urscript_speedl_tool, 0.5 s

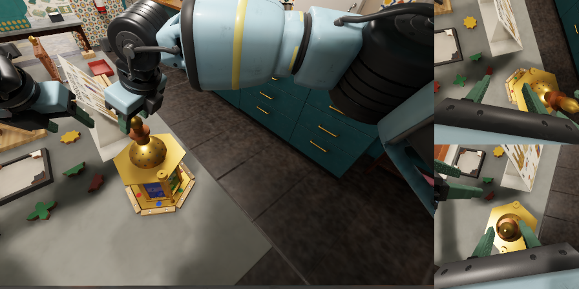R -189 268 325, -42 89 19, 42 0 91, 52. L -333 271 313, -7 90 42, 98 -1 18, 68. Base. Head 0 47. Camera 556, 0 73 68, 100 0 0

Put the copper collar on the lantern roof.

speedl(in_tool([-0.047, 0.024, -0.138, -0.08, 0.00, 0.17]), a=5) # right
rq_move(135) # right
speedl(in_tool([0.000, 0.000, 0.000, 0.00, 0.00, 0.00]), a=5) # left
rq_move(97) # left
set_base([0.000, 0.000, 0.000])
set_head([0.00, 0.00])
